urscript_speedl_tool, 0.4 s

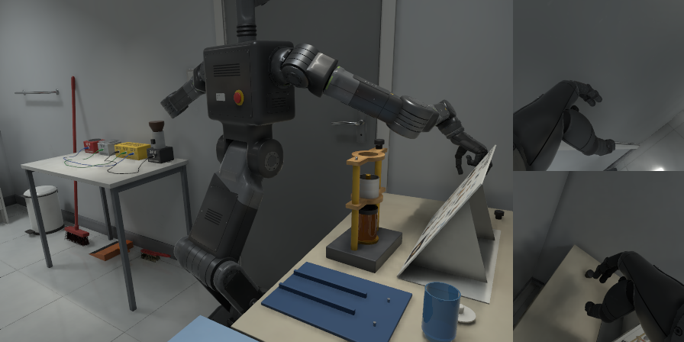R 705 360 1169, -1 100 0, 82 1 -57, 42, tips 15 18 124, 24 75 126, 6 76 126, -10 40 66, -21 39 60. L -45 159 1776, 0 100 0, -70 0 -72, 70, tips 15 -4 124, 24 -89 126, 6 -90 126, -10 -40 66, -22 -39 59. Base. Camera 503, -1 27 96, 100 5 0

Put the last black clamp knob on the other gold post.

speedl(in_tool([-0.033, 0.170, 0.115, 0.00, 0.00, 0.10]), a=5) # right
rq_move(144) # right
set_thumb([0.000, 0.000, 0.000]) # right
set_index([0.000, 0.000, 0.000]) # right
set_middle([0.000, 0.000, 0.000]) # right
set_ring([0.000, 0.000, 0.000]) # right
set_little([0.000, 0.000, 0.000]) # right
speedl(in_tool([0.001, 0.000, 0.000, 0.00, 0.00, 0.00]), a=5) # left
rq_move(68) # left
set_thumb([0.000, 0.000, 0.000]) # left
set_index([0.000, 0.000, 0.000]) # left
set_middle([0.000, 0.000, 0.000]) # left
set_ring([0.000, 0.000, 0.000]) # left
set_little([0.000, 0.000, 0.000]) # left
set_base([0.000, 0.000, 0.000])
